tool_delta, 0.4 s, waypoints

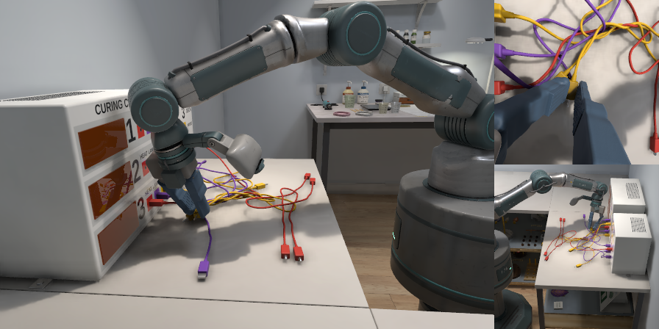R -104 282 599, 22 92 32, 94 -10 -34, 12. Base. Camera 314, -1 30 96, 100 3 0

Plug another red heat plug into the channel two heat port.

R500500500500500500488
